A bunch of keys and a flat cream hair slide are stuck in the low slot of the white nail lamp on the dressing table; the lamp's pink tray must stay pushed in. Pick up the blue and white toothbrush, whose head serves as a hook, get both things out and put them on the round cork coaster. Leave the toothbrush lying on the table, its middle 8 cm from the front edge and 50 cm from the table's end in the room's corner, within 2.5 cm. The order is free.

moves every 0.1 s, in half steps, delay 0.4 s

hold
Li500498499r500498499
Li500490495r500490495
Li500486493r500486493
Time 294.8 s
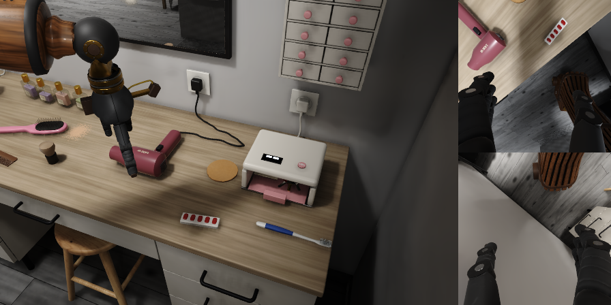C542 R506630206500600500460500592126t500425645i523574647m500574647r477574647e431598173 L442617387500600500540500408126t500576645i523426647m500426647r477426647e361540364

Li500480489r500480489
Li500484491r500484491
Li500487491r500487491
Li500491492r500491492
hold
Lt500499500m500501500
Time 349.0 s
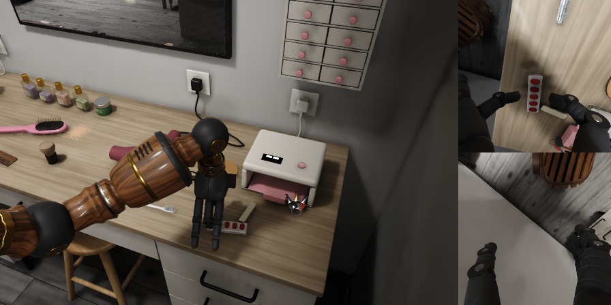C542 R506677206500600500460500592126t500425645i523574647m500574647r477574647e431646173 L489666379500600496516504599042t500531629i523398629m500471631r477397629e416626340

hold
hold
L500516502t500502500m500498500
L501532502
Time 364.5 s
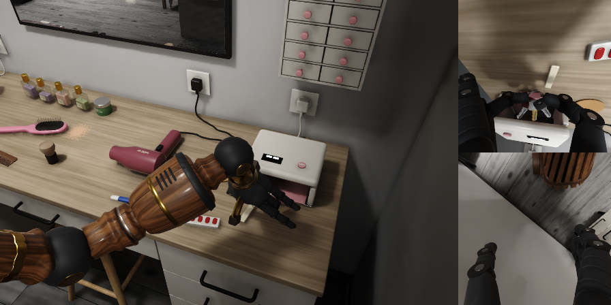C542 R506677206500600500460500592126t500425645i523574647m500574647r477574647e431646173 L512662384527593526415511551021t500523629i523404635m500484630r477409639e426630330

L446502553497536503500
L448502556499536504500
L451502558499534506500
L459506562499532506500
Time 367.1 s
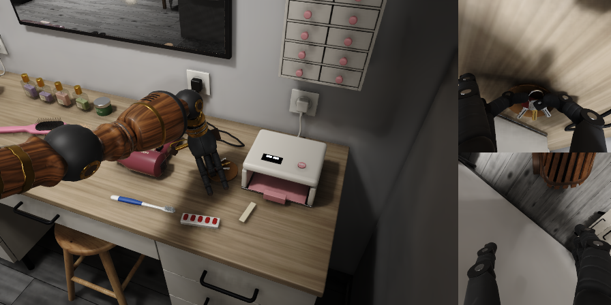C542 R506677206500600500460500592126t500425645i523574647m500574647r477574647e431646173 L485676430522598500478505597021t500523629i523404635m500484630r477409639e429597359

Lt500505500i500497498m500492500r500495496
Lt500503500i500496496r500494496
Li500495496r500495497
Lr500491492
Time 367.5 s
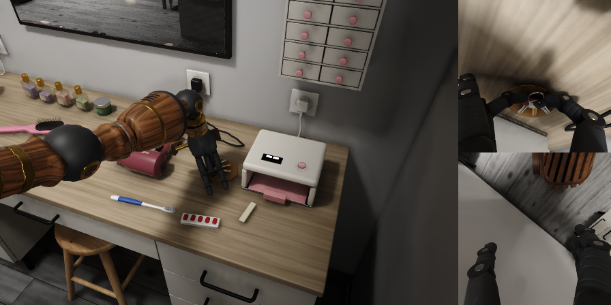C542 R506677206500600500460500592126t500425645i523574647m500574647r477574647e431646173 L485676430522598500478505597025t500524629i523404635m500482630r477410639e429597359

Lr500492493
Li500496496
hold
Li500497497r500494495
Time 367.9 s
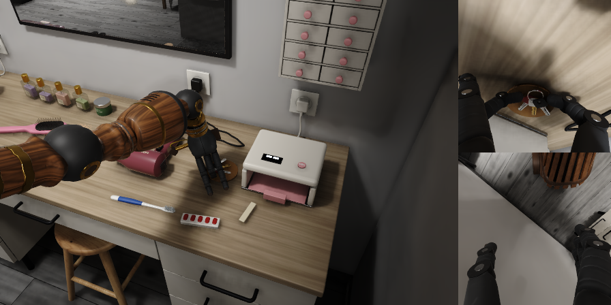C542 R506677206500600500460500592126t500425645i523574647m500574647r477574647e431646173 L485676430522598500478505597036t500528629i523403634m500475630r477406637e429597359

Li500497498
Lr500496496
Li500497497
Lr500499499
hold
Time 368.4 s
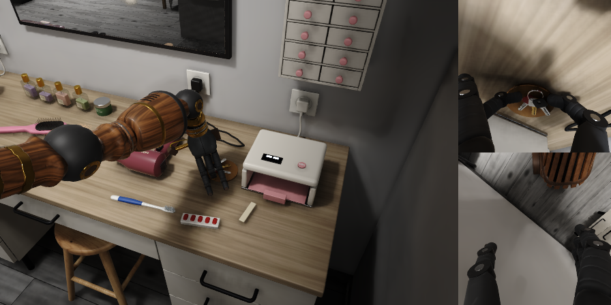C542 R506677206500600500460500592126t500425645i523574647m500574647r477574647e431646173 L485676430522598500478505597037t500528629i523401632m500474630r477402633e429597359

L500498500t500497500m500502500
L500486500t500498499i500501501m500503499r500501501
L500468498t500498500i500499500m500501500r500501500
L500456490500496500500t500498499i500501501m500503499r500501501
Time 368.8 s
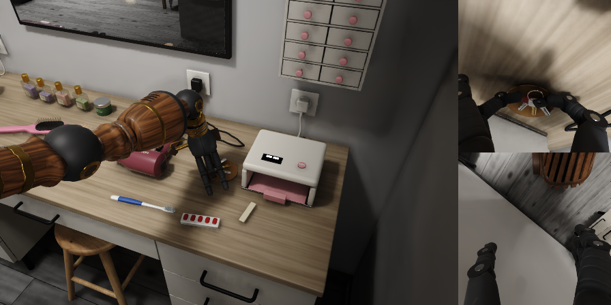C542 R506677206500600500460500592126t500425645i523574647m500574647r477574647e431646173 L485676430522598500478505597037t500528629i523398629m500474630r477398629e429597359

L501450478498490500500t500499501i500500499m500500501r500499499
L504458458496482499500t500499500i500501501m500503500r500499500
L508474438495474497500i500497497m500500501
L511486425495470497500
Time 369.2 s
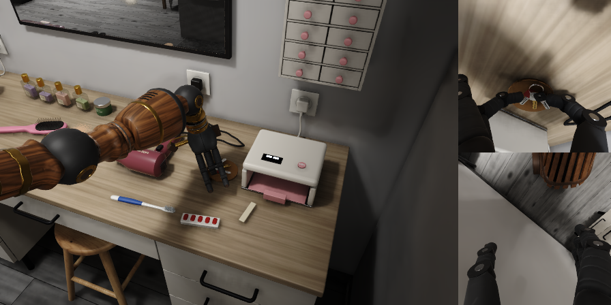C542 R506677206500600500460500592126t500425645i523574647m500574647r477574647e431646173 L485672430522598500478505597033t500526629i523397629m500476630r477399630e427599359

L513486419493468496500i500497498m500499500
L513488417493466496500i500497498m500499500r500498498
L517490418495466495500i500498498r500498498
L523492421497466493500i500500499
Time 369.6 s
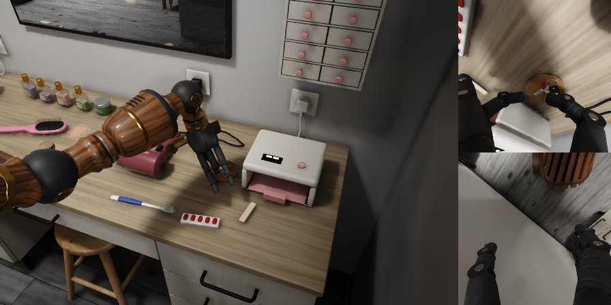C542 R506677206500600500460500592126t500425645i523574647m500574647r477574647e431646173 L486664420523597501463507592031t500526629i523399631m500477630r477398630e415609357

L529496427501466494500
L535502430504468493500i500498498r500497497
L540504433506468491500i500498498r500497497
L541508440508470492500
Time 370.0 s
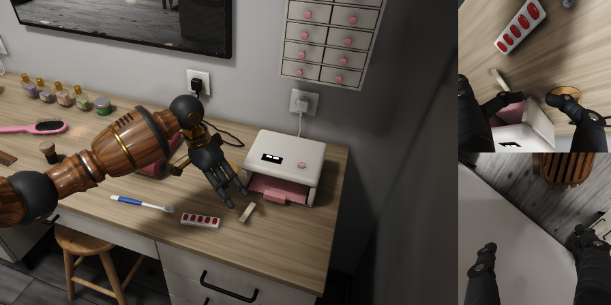C542 R506677206500600500460500592126t500425645i523574647m500574647r477574647e431646173 L490662402526597505441512580031t500525629i523397629m500476631r477399631e406618352

L541516448508472494500
L533522465507480496500
L520526486503490497500
L508522500i500497498
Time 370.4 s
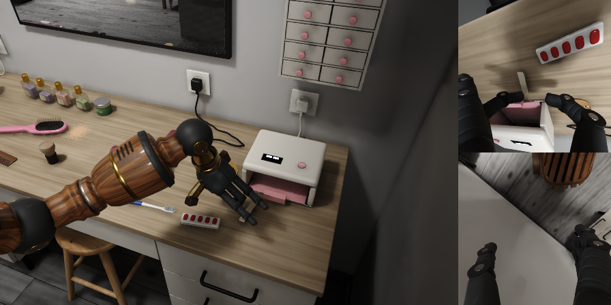C542 R506677206500600500460500592126t500425645i523574647m500574647r477574647e431646173 L498662387529595515424513563031t500525629i523400632m500476631r477399631e405626343

L503512503500500500500
Li500496496
hold
Li500498498
